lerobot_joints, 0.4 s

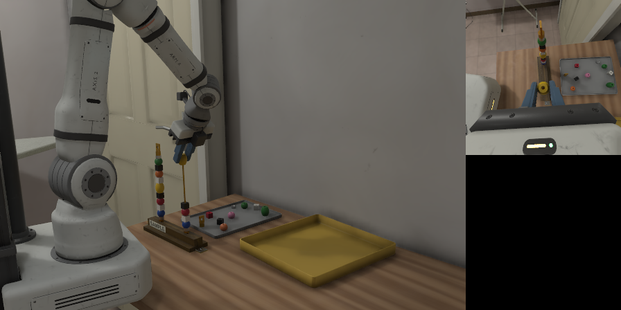R joints -15 5 133 43 50 61, 372 205 258, -12 51 -85, 98 22 0, 24. Torso joints 511. Base. Camera -159 -1109 614, 45 86 -24, 88 -47 -3
{"j1.pos": -14.9, "j2.pos": 5.2, "j3.pos": 132.6, "j4.pos": 43.4, "j5.pos": 50.3, "j6.pos": 61.4, "grip.pos": 22, "t1.pos": 511.3, "forward.pos": 0.0, "left.pos": 0.0, "turn_left.pos": 0.0}

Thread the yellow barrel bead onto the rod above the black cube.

{"j1.pos": -14.8, "j2.pos": 9.9, "j3.pos": 134.8, "j4.pos": 47.9, "j5.pos": 45.5, "j6.pos": 54.6, "grip.pos": 19, "t1.pos": 511.3, "forward.pos": 0.0, "left.pos": 0.0, "turn_left.pos": 0.0}
